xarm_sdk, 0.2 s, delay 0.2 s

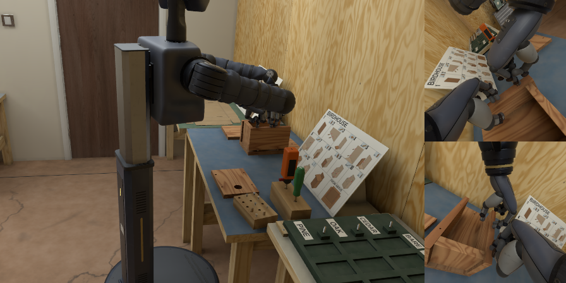R 480 68 148, 18 -2 -98, 90 -41 17, 0, tips 21 44 80, 18 46 124, 6 44 74, -10 40 66, -23 38 59. L 559 72 150, 2 -2 -100, 25 97 -1, 28, tips 15 -24 125, 23 -67 125, 7 -68 125, -10 -40 66, -22 -39 59. Base. Camera -448 -1228 723, 44 81 -39, 89 -45 6
right.set_servo_cartesian([479.5, 67.7, 148.2, 170.2, -3.2, 66.2])
right.set_gripper_position(0)
right.move_thumb(20.7, 44.2, 80.2)
right.move_index(17.8, 46.3, 124.0)
right.move_middle(6.4, 43.7, 74.1)
right.move_ring(-10.1, 39.8, 65.9)
right.move_little(-22.6, 38.3, 59.4)
left.set_servo_cartesian([559.1, 72.2, 150.4, -179.3, 1.2, 165.7])
left.set_gripper_position(251)
left.move_thumb(15.4, -24.1, 124.6)
left.move_index(23.4, -66.9, 124.6)
left.move_middle(6.5, -68.0, 124.9)
left.move_ring(-10.3, -39.9, 66.2)
left.move_little(-21.6, -39.4, 59.3)
base.move(0.0, 0.0, 0.0)

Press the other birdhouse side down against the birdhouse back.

right.set_servo_cartesian([481.0, 67.3, 122.2, 170.4, -2.6, 66.6])
right.move_thumb(21.5, 44.3, 80.7)
right.move_index(16.6, 48.6, 125.1)
right.move_middle(6.4, 43.8, 74.1)
right.move_ring(-10.0, 39.8, 65.8)
right.move_little(-22.6, 38.3, 59.3)
left.set_servo_cartesian([560.7, 73.6, 124.2, -180.1, 0.7, 165.6])
left.set_gripper_position(279)
left.move_thumb(15.5, -23.8, 124.6)
left.move_index(23.9, -70.5, 126.0)
left.move_middle(6.6, -69.8, 125.5)
left.move_ring(-10.3, -39.8, 66.2)
left.move_little(-20.9, -39.5, 58.7)
base.move(0.1, 0.0, 0.0)
